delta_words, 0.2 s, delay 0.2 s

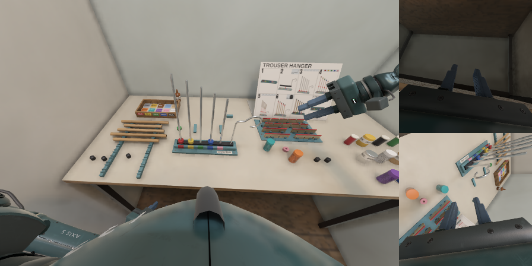R 357 272 363, -62 73 28, -70 -68 22, 35. L -155 580 156, 25 67 70, -94 0 34, 35. Base. Head 3 46. Camera 1289, 0 72 70, 100 0 0

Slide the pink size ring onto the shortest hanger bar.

R right 32 down 23 away 10 tipnear 13 cw 11 tipleft 6 L right 0 B500500500 E501500
